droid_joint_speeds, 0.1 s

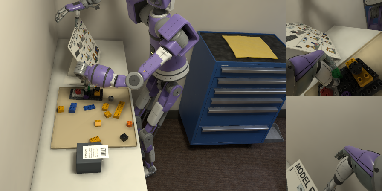R joints 0 113 18 132 47 -46 79, 475 -274 1206, 39 0 -92, 92 0 39, 96, tips 15 -12 123, 21 106 124, 4 106 125, -13 107 122. L joints 61 9 -50 68 74 -86 -74, 443 -42 895, 0 0 -100, 43 90 0, 27, tips 15 -25 124, 23 -68 125, 7 -67 125, -10 -42 56. Torso joints 509. Base. Camera 905 1318 1990, -42 -66 -62, -88 46 11

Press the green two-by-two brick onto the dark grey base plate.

[0.00, 0.00, 0.00, 0.00, 0.00, 0.00, 0.00, 0.00, 0.000, 0.000, 0.000, 0.000, 0.000, 0.000, 0.000, 0.000, 0.000, 0.000, 0.000, 0.000, 0.00, 0.00, 0.00, 0.00, 0.00, 0.00, 0.00, 0.88, 0.000, 0.000, 0.000, 0.000, 0.000, 0.000, -0.007, -0.010, 0.010, -0.011, -0.018, -0.004, 0.000, 0.000, 0.000, 0.00]
